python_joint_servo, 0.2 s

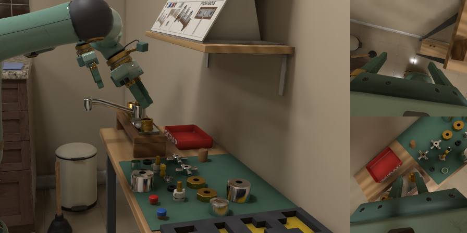R joints 121 27 -106 113 -146 110 78, 552 -138 140, 51 -27 -82, -48 -88 -1, 32. L joints 72 68 -48 129 113 -117 -87, 473 308 120, 34 -1 -94, 0 -100 0, 110. Torso joints 229. Base. Camera 298 -1183 385, 30 92 -25, 95 -30 4
right.servo_j([2.117, 0.474, -1.843, 1.968, -2.541, 1.926, 1.368])
right.gripper.move(0.032)
left.servo_j([1.261, 1.194, -0.835, 2.256, 1.964, -2.044, -1.525])
left.gripper.move(0.110)
torso.move(0.229)
base.move(0.000, 0.000, 0.000)

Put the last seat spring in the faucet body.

right.servo_j([2.105, 0.553, -1.895, 1.975, -2.573, 1.969, 1.430])
right.gripper.move(0.035)
left.servo_j([1.262, 1.193, -0.837, 2.256, 1.964, -2.047, -1.523])
